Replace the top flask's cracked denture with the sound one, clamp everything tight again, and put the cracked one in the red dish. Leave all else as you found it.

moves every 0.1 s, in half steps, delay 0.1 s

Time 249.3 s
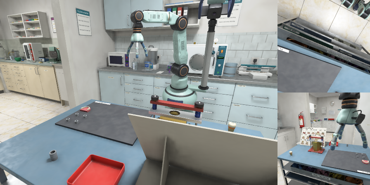C519 R498520517500600500587500450142t500418647i571541647m429541647e579463551

hold
R500496500
R500484500e500484500
R500468500e500466502
R498456498e500456502
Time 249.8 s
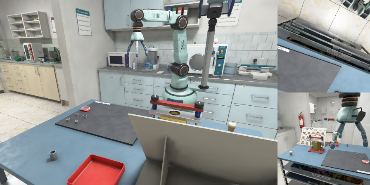C519 R498518517500600500587500450142t500418647i571541647m429541647e579462551

R498446498e498456502
R500448500e500456502
R500454500e502454502
R500458498e502452502
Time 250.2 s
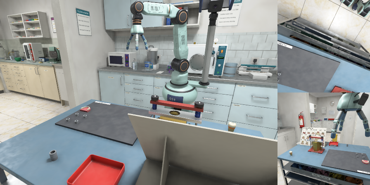C519 R498506517500600500587500450142t500418647i571541647m429541647e578452551

R500456498498500500500e502452502
R498458500e502452502
R500462500e500452502
R500470500502500500500e500450502
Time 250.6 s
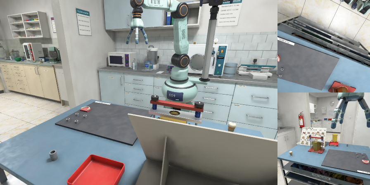C519 R498497517500600499587499450142t500418647i571541647m429541647e578442551

R500488500e500462502
R500500500
hold
R504498506
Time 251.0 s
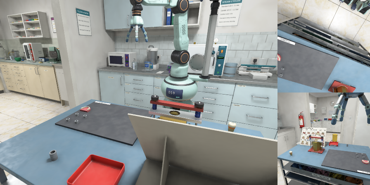C519 R498495517501600501587500450142t500418647i571541647m429541647e578434552

hold
hold
B504500501
B514498504
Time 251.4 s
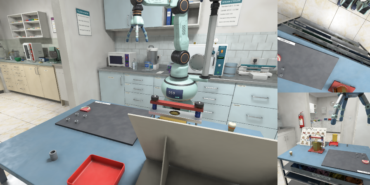C519 R498494517500600500587500450142t500418647i571541647m429541647e579434552

B527496507
B541495511
B551494513
B557494515
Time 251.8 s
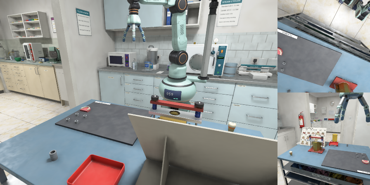C519 R491494504500600500588500452142t500418647i571541647m429541647e572434543

B558494516
B556494516
B548494513
B539495510
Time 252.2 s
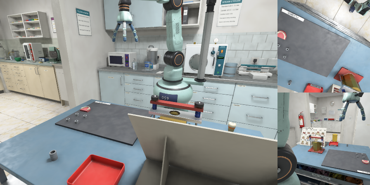C519 R479494478500600500590500457142t500418647i571541647m429541647e558434521

B527497507
B513499504
hold
hold
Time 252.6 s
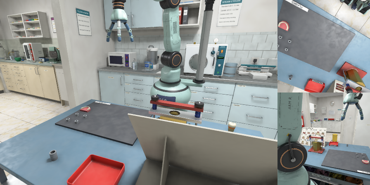C519 R474495467500600501591500458142t500418647i571541647m429541647e552434510

hold
hold
hold
hold
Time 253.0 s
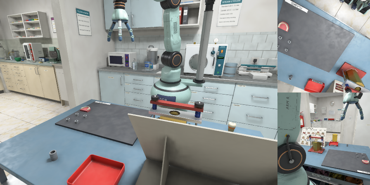C519 R475494469500600500591500458142t500418647i571541647m429541647e552434511

hold
hold
hold
R509512480500514500500t500502500i498499500m502499500
